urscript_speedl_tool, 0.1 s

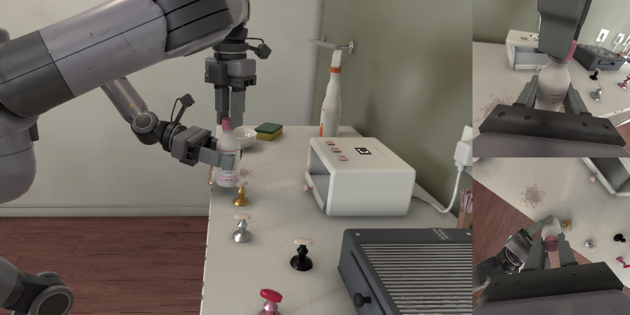R -11 194 704, 0 100 0, 76 0 -64, 28. L -5 277 698, 93 22 -31, -31 -1 -95, 49. Camera 357, 0 37 93, 100 -1 0

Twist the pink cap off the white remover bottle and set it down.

speedl(in_tool([-0.009, -0.002, -0.029, -0.01, 0.01, -0.20]), a=5) # right
rq_move(207) # right
speedl(in_tool([0.000, 0.000, 0.000, 0.00, 0.00, 0.00]), a=5) # left
rq_move(134) # left
